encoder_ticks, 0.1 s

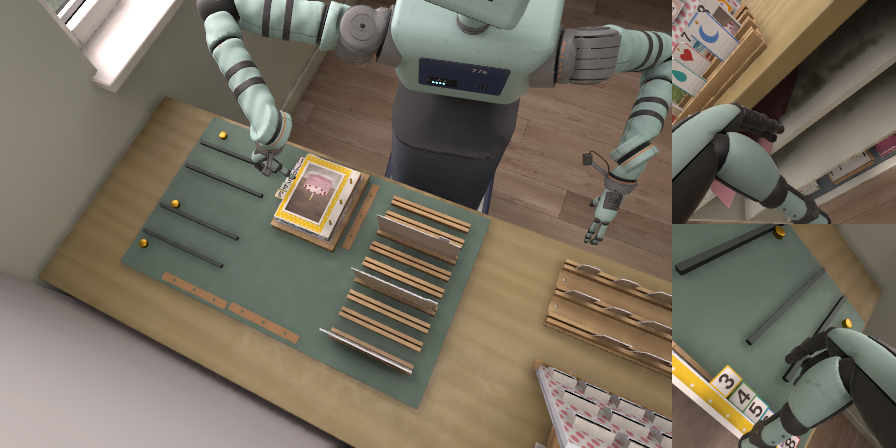R joints 86 108 -78 132 -125 105 -68, 388 -384 857, 6 34 -94, -15 -93 -35, 56, tips 13 -8 104, 13 84 104, 5 36 63. L joints -35 43 22 143 58 -66 35, 287 383 720, -1 0 -100, -100 0 1, 81, tips 13 10 103, 18 -89 104, 3 -90 105. Torso joints 140. Base. Camera 839 -5 1832, -34 -19 -92, -26 96 -10
3032,3278,1157,3554,621,3241,1276,56,13,-8,104,13,84,104,5,36,63,1653,2542,2299,3671,2708,1296,2447,81,13,10,103,18,-89,104,3,-90,105,140,0,0,2048

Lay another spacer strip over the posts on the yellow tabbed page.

3032,3249,1161,3533,595,3251,1249,38,13,4,98,13,69,91,5,36,63,1654,2542,2299,3671,2708,1295,2447,81,13,10,103,18,-89,104,3,-90,105,140,0,0,2048
